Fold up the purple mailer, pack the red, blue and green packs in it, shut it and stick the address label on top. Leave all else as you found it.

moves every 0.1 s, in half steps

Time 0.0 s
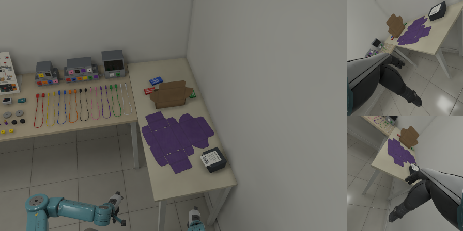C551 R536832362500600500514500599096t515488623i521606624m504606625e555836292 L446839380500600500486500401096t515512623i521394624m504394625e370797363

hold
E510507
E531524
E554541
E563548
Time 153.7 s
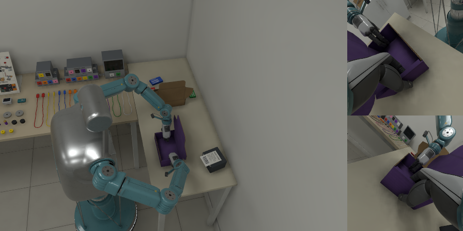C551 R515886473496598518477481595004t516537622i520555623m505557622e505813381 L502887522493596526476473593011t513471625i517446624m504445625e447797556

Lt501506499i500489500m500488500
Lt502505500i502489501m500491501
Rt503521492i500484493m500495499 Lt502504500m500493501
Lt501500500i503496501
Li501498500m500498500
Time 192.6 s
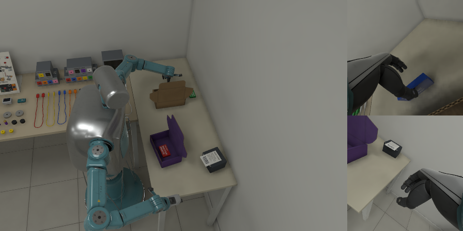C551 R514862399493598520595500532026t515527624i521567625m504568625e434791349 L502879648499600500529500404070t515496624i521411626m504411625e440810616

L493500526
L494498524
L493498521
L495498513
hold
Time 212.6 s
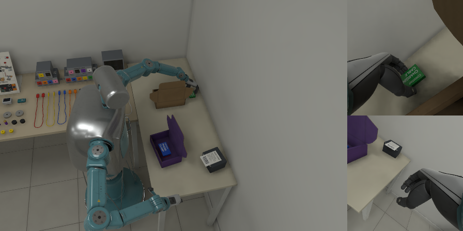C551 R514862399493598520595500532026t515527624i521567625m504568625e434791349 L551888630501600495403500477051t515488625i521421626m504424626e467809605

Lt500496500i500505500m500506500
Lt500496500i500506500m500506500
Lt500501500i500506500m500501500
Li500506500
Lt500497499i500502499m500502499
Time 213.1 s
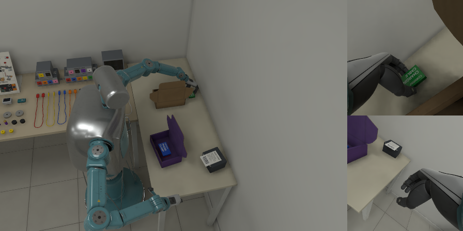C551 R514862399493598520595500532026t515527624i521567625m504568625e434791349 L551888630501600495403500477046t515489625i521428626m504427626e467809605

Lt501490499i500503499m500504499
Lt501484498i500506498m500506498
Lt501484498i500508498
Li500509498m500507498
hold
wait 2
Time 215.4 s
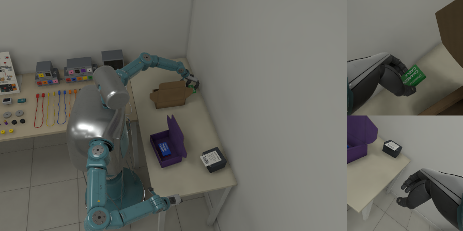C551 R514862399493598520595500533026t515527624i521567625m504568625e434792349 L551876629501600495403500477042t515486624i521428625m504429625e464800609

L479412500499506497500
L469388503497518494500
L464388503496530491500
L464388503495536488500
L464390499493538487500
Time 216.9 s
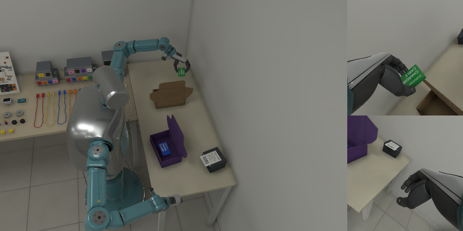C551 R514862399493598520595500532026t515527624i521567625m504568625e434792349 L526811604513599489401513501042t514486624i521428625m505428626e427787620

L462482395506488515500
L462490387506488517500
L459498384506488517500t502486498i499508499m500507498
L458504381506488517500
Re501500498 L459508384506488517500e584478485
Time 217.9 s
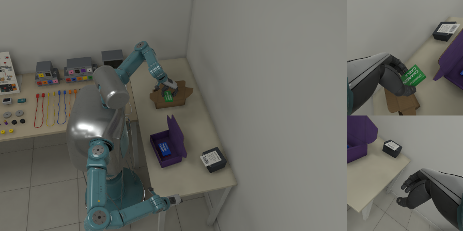C551 R514862399493598520595500532026t515527624i521567625m504568625e434791349 L505812545486599503403487479042t515486624i521428625m504428626e466777608

L469524391504490518500e593440410
L473526396499494518500e575446409
L475530400492496518500e562472420
L475536404487500520500
L477544405484500521500
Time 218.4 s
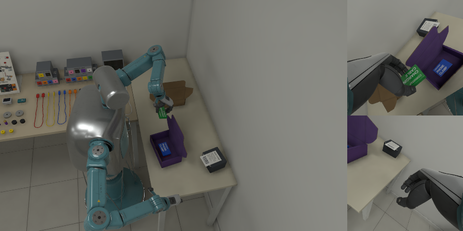C551 R514862399493598520595500532026t515527624i521567625m504568625e434792349 L497819519470595500408471475042t515486624i521428625m504428626e486767586

L481548405484502521500
L486556410484502521500
L491562417484500521500
L497568435488498514500
L503572454492496502500
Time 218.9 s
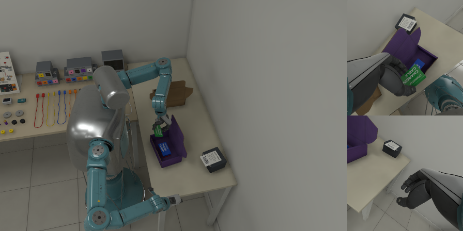C551 R514862399493598520595500532026t515527624i521567625m504568625e434792349 L493834496454588489414452480042t515486624i521428625m504428626e497778570

L507574474501492482500
L511578492507486463500e513518455
L519584511512484454500
L525592521513482452500
L528596524512484454500
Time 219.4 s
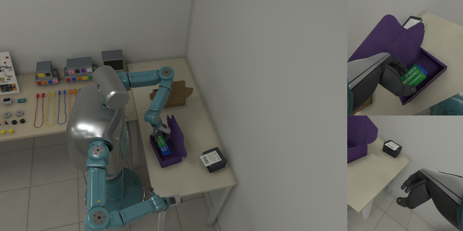C551 R514862399493598520595500532026t515527624i521567625m504568625e434792349 L498856495482598491408480468042t515486624i521428625m504428626e501786559

L528598520510486457500
L523592508507490474500
L514580496503496490500
L508558493e492556493
L504538497e490550506
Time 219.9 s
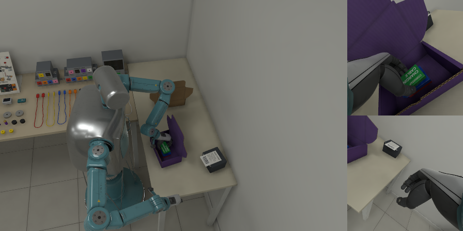C551 R514862399493598520595500532026t515527624i521567625m504568625e434792349 L503878496501600495408500461042t515486624i521428625m504428626e501802552

L502520501e492532510
hold
hold
R520498525521510503500t500496500i500504500m500503500 Lt500489499i500506499m500505499
R541496554542520507500t500490500i500509500m500509500 Lt500496500i500502500m500502500
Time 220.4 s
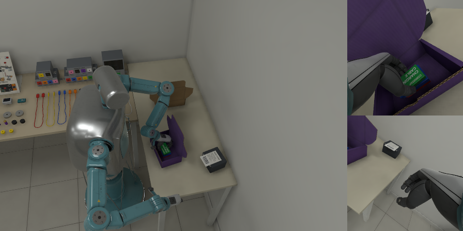C551 R515861401493597525595499530027t515526624i521568625m504568625e435792349 L504880496502600495408500461042t515486624i521428625m504429625e500806553

R552496567551526507500t500485500i500514500m500514500 Lt500501500i500499500m500499500
R549498568551526507500t500483500i500517500m500517500 Lt500501500
R547498567552526506500t500483500i500516500m500516500 Lt500501500i500498500m500497500
R547498567552524506500m500511500 Lt500502500i500497500m500497500
R549498568551524507500 Lt500505500i500493500m500491501
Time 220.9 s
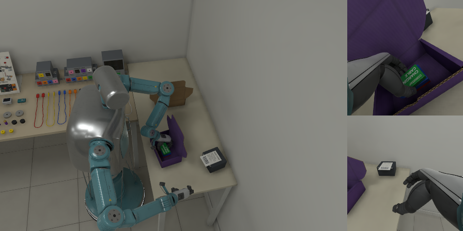C551 R528860420498575567600497507071t515504624i521590625m504590625e448796352 L504880496502600495408500461047t515489624i521426625m504428625e500806553

R545500564548524508500 L499498502t500510500i500487500m500482501
R528500541532518504500 L497482501t500512500i500484500m500479501
L497462501500502500500t500507500m500478499
L494450499500508500500t500501500m500493499
L492448493499518502500m500501500
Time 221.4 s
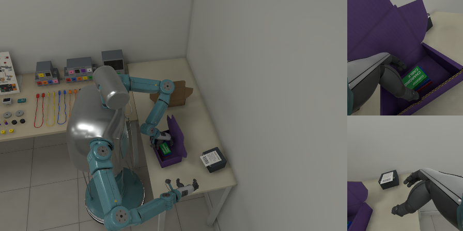C551 R534859429505557582600500495075t515502624i521591625m504592625e452804355 L503874496502600495407500463079t515500624i521408626m504403625e500802554

L490460476496532503500e504460509
L490470460494544503500e504462505
R500500500 L490480451493550505500e503468504
L492486452494552506500e501474507
L494488453494552506500e500478509
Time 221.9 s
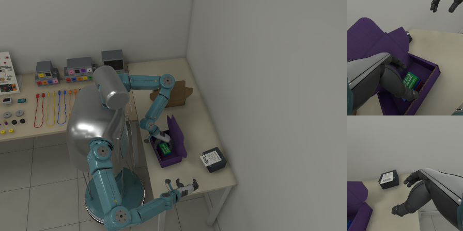C551 R534859429505557582600500495075t515502624i521591625m504592625e452804355 L500866487496600491400496500075t515498624i521408626m504408625e501794556

L494488453493552505500e499480511
L492488452493550505500e500480509
L492488452493550505500e500480504
L492488452493552505500e500482504
L495488456493548505500e500482500
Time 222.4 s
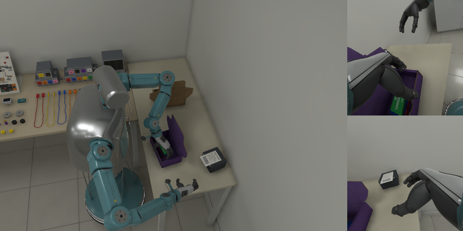C551 R534859429505557582600500495075t515502624i521591625m504592625e452804355 L498863474487599490411493545075t515498624i521408626m504408625e501788557

L498492471494530503500
L497498489497512501500
hold
hold
hold
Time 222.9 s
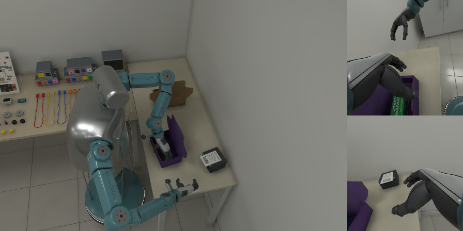C551 R534859429505557582600500495075t515502624i521591625m504592625e452804355 L497862471484598490418493557075t515498624i521408626m504408625e501787557

B499498504
B498494514
B495487529
L501500498 B493480544
B492475556
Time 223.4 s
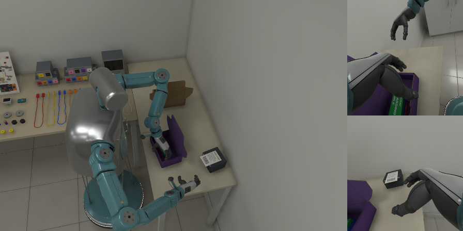C551 R537859436496557582600500505075t515502624i521591625m504592625e461804354 L496862473486598488413493549075t515498624i521408626m504408625e493787559

B491471565
B490469570
B490468570
B490470567
B491473561
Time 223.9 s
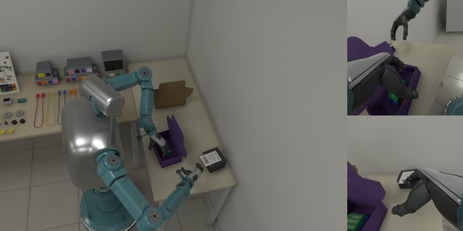C551 R540859451477557579596500528075t515502624i521591625m504592625e487804355 L492862478489598485404493527075t515498624i521408626m504408625e467787561

B493477552
B495483539
B497490524
B498496509
hold
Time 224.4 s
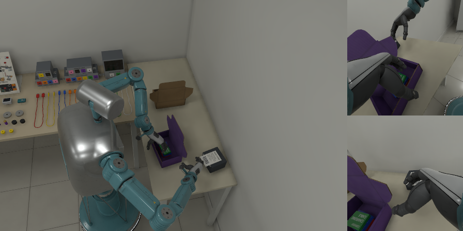C551 R541859460467557575592500540075t515502624i521591625m504592625e501804357 L489862481491598484401493515075t515498624i521408626m504408625e454787560

hold
hold
hold
hold
hold
Le491536511
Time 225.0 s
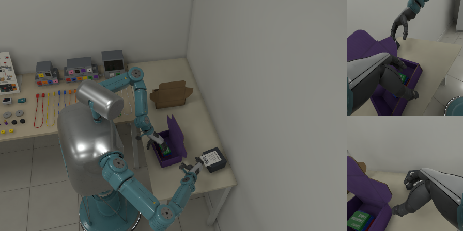C551 R541859460468557575592500540075t515502624i521591625m504592625e500804357 L489862481491598484401493515075t515498624i521408626m504408625e454787560

Le484568519
Le478582518
L500500500e476582511
Le475582505
Le473582499
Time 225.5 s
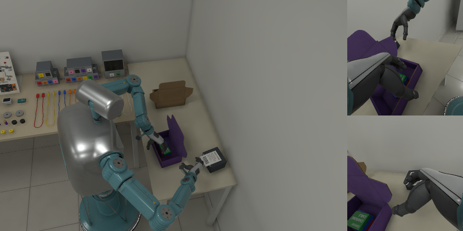C551 R541859460468557575592500540075t515502624i521591625m504592625e500804357 L489862481490598484401493515075t515498624i521408626m504408625e449806563

Le474580494
Le472578488
Le470578482
Le476556483
hold
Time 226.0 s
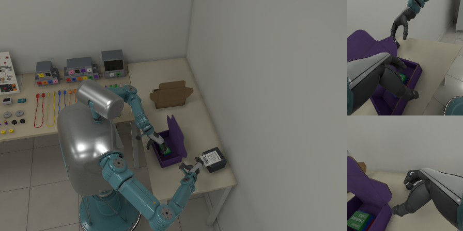C551 R541859460468557575592500540075t515502624i521591625m504592625e500804357 L489862481490598484401493514075t515498624i521408626m504408625e442825560

hold
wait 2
E499500
E486501
E458503
E425505
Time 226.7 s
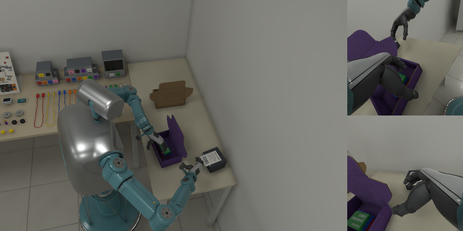C551 R541859460468557575592500540075t515502624i521591625m504592625e500804357 L489862481491598484401493514075t515498624i521408626m504408625e442826559

E402506
E398506
E415505
E447503
hold
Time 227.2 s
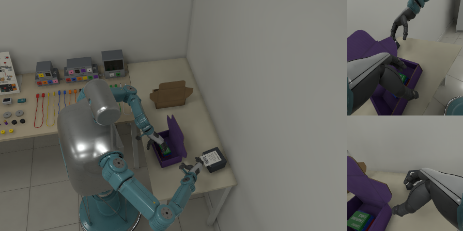C551 R541859460468557575592500540075t515502624i521591625m504592625e500804357 L489862481491598484401493515075t515498624i521408626m504408625e442826559

hold
hold
hold
hold
hold
R531500520 L502540494500502500500
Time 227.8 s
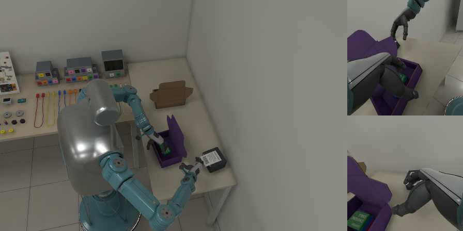C551 R541859460468558575592500540075t515502624i521591625m504592625e500804357 L489862481491598484401493515075t515498624i521408626m504408625e442826559

R559500539 L504576491
R565500550 L505592489
R547500549500502500500 L504584491
R512500547 L501574494
R485500544 L502560496
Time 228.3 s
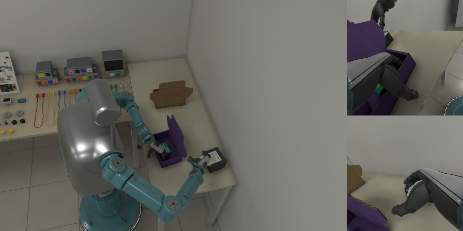C551 R551859473468557575592500540075t515502624i521591625m504592625e508807369 L490884478490598484401493516075t515498624i521408626m504408625e437835556

R483500530 L501544498
R493500512 L500532500e496508498
L496524500
L495522502
Lm500497502
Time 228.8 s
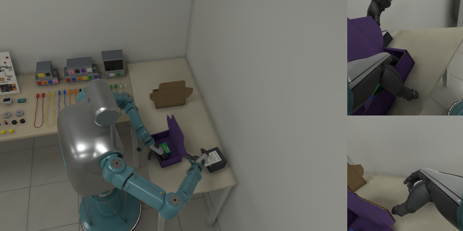C551 R550859475468557575592500539075t515502624i521591625m504592625e510805372 L491887478494599484401496515074t515498624i521408626m504411623e436837555

Lm500496503
Lm500495503
R487500494t500507500i500494500m500495500
R461500483 Lm499494504
R442500479i500494500m500495500 Lm499493504
R438500482t500505500i500494500m500495500
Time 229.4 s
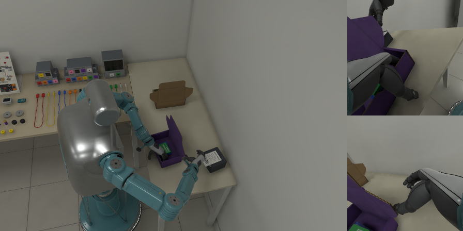C551 R543859473468557575592499539063t514509624i521586625m504587625e509800369 L491887478495599484401497515073t515498624i521408626m504411624e436837555

R443500491t501505500i500494500m500495500 Lm500492503
R448502499t501504500i500495500m500495500e501476498 Lm500491503
R452502510t501503500i500495500m500495500e506480507 Lm500490503
R457502518t501502500i500495500m500495500
R462502527t502502501i500495500m500495500 Lm500489502
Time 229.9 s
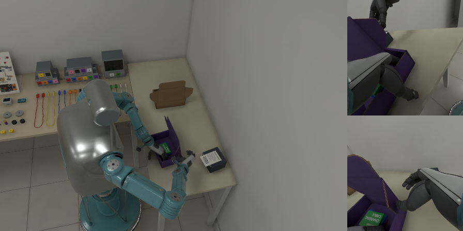C551 R531859472469557576592499539046t513519624i521578625m504580625e510793369 L491887478495599484401497515073t515498624i521408626m504411625e435837555

R469500530t502501501i500495500m500495500 L495522502m500489502
R478500532t502501501i500495500m500495500 Lm499488502
R484502532t502502500i500496500m500495500 Lm499488502
R491502531t502503500i500496500m500495500 Lm499487502
R494502528t501504500i500496500m500495500 Lm500487502
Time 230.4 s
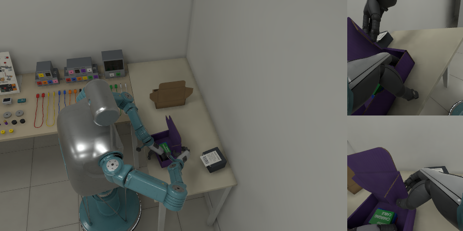C551 R524859480468557575592500539033t514523624i521571625m504572625e514790377 L491887478495599484401497515074t515498624i521408626m504410625e435837555

R498500525i500501500m500495500
R499500522t501499500i499500500m500499500 Lm500486502
R500502520t502505499i500495499m500498499 Lm500486501
R502502516t503513496i500489497m500496498
R502502516t503519495i500487497m500494498 Lm500485501
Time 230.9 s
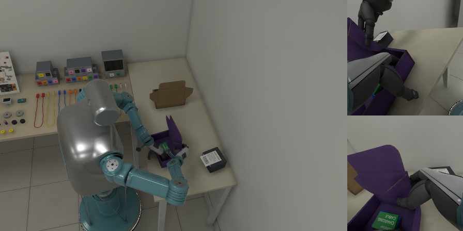C551 R523859485468557575592500539025t515528623i521567625m504569625e516790382 L491887478495599484401497515074t515498624i521408626m504410625e435837555

R504500515
R504500515t501512497i499490498m500495499 Lm500485501
R503500512i500491497m500496499
R504502511i500491498m500496500 Lm500485501
R504502511t501506499m500496500 Lm500484501
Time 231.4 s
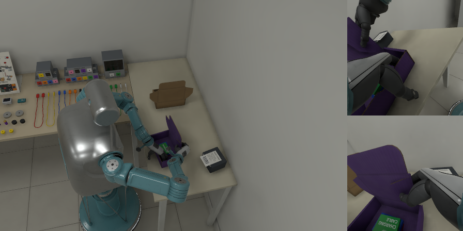C551 R524859488468557576592500539005t515540621i521559623m504561623e517790385 L491887478495599484401497515074t515498624i521408626m504409625e435837555

R502502512t501507498i500492498
Rt501509497i499491497m500497499
R499502508t502510497i499491497m500496499
hold
Ri500491497 Lm501485501
Rt502511497i500490497m501496499 Lm501485501
hold
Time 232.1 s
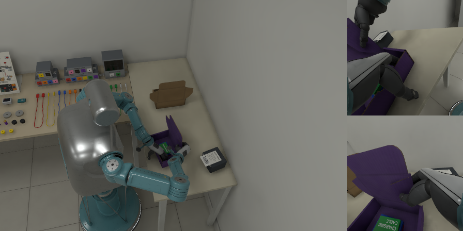C551 R524858489469557576592500539003t514540622i521557624m504559624e518790386 L491887478495599484401497515075t515498624i521408626m503408625e435837555

hold
Rt502512496i500489496m500494498 Lm502485501
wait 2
R498504504t501506498i499495498m500497499
R499504502t500501500i499500500m501500500
R500504500t500499500i500501500m500501500
R502504496t500498500i500502500m500502500
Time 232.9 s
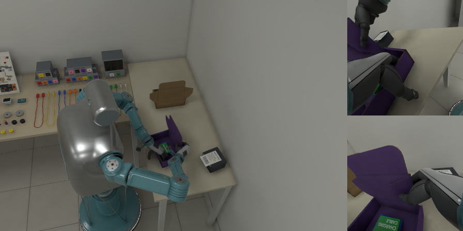C551 R524858489468557576592499539006t514539623i521558624m505560625e517790386 L491887478495599484401497515075t515498624i521408626m504407625e435837555

R504504491t500498500i500502500m500503500 Lm501486502
R506504485t500498500i500503500m500503500
R511502481t500489501i500510501m500509500
R512502477t501485501i500513500m500512500 Lm501487501
R512502477t502484501i500512500
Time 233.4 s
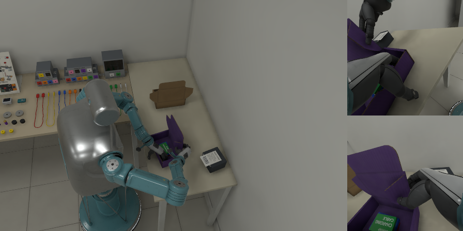C551 R525859485468557575592500539026t514528624i521569625m504569625e516790381 L491887478495599484401497515075t515498624i521408626m504407626e435837555

R512502477t502487500i500504500m500503500
R513500475i500499500
R514500473t500499500 L498518499
R515502470t500504501 L497494501m501487501
R519502467t499506501m500500501 L497466503
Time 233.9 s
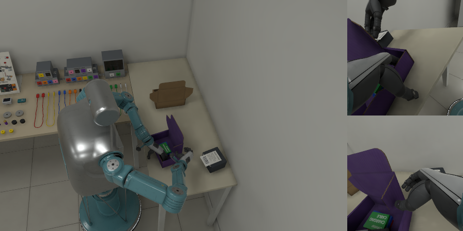C551 R529859477468557575592500539039t516518624i521572625m505572625e513792374 L490886479493599484401495515080t515498624i521408626m505398627e436837555

R519502456 L498440504m500495500
R518500449 L496428505m499509499
R511500464 L496428505m499512499
L498434506m499510499e519466511
L498458504
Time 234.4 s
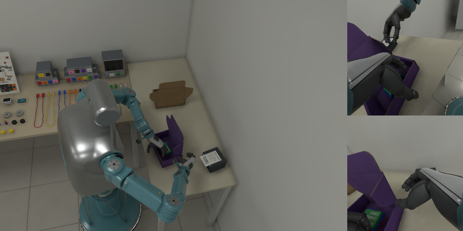C551 R532859469468557575592500539036t515522625i521572625m505572626e508794365 L489870480491598484401493515076t515498624i521408626m504406626e440830558

R500500500 Lm500502500
hold
hold
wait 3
R499502502
hold
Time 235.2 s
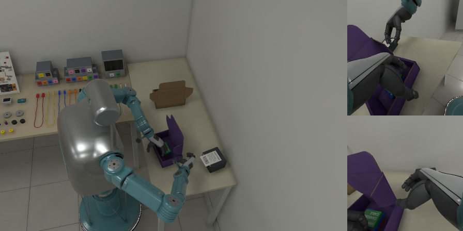C551 R532859469468557575592500539036t515522625i521572625m505572626e508794365 L489867480491598484401493515075t515498624i521408626m504408625e441828558

hold
hold
R484500497500492500500 L495498515496494498500
R468500497503482499500 L493494532494488498500
R462500497503478497500 L489492541493484497500
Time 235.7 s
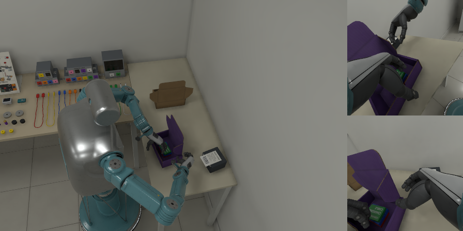C551 R527859469462557573589499547036t515522625i521572625m505572626e506797363 L488867484493598481401494510075t515498624i521408626m504408625e438829561

R466502494502480496500 L490492539493484497500
R466500492502480496500 L490494539493484497500
R451500492502472496500 L489492550490478498500
R429498489505458493500 L485488570485468495500
R409496489508446492500 L483486589483464493500e414486557
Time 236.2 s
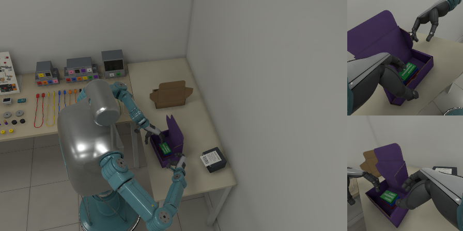C551 R513859466446558561572494569036t515522625i521572625m505572626e497810356 L485864498501595470401498489075t515498624i521408626m504408625e425829570

R401496487508442492500 L485486600487468494500
R404500491508442492500 L492486608489474495500
R413504495508440492500 L497486617491480496500
R426506500505444489500 L501486618491482496500
R440508507498454480500 L504488615491482496500
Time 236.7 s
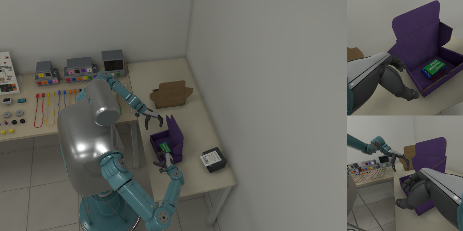C551 R491859463428560534533486593035t515522625i521572625m505572626e496817359 L484860523512592463405500470075t515498624i521408626m504408625e401819584

R455510513489466469500 L514490604493482497500
R469512517483478458500 L528492591494484498500e475466513
R481514524481488448500 L550494576494488498500
R494516534483492445500 L572496560
R500518546483492445500 L589498547
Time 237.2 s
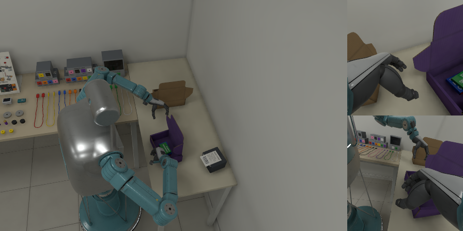C551 R485865469456589510508493599035t515522625i521572625m505572626e504815367 L497858547518590460409500459075t515498624i521408626m504408625e397813587

R502518555482496446500 L599498539
R502514566482510457500 L597500529
R501508577484534476500 L585500515
R499504587489552491500e512540603 L565500491
R497502597493560497500 L544500460
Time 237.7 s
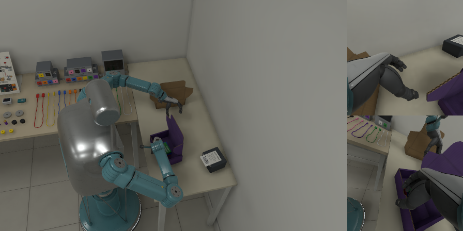C551 R486868488480598502531505595035t515522625i521572625m505572626e511822391 L518858550518590460409500459075t515498624i521408626m504408625e416816582

R496508594494554498500 L523500451e535506485
R494524578494542498500 L509502469
R495546552496528498500
R494568528498514499500
R495578511
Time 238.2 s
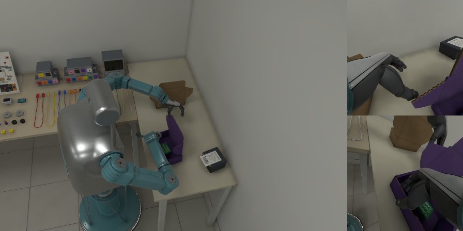C551 R484878503481598503555508583035t515522625i521572625m505572626e506832412 L520858545518590460409500459075t515498624i521408626m504408625e420817580

R498572504e482526497
R499556502e486518496
R499540502e491514496
R498526499e493510497
L500500500
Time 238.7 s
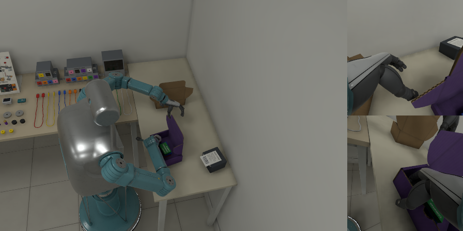C551 R485887504483598505555505583034t515522625i521572625m505569623e503836412 L520858544518590460409500459075t515498624i521408626m504408625e420817580

R496520494m499504503
Ri500500501m499505504
Rm499506504
Ri501501501m499507505
Rm499508505
Rm500509505
Rm500510505 L504500502
Rm500511505
Ri500501500m500512505
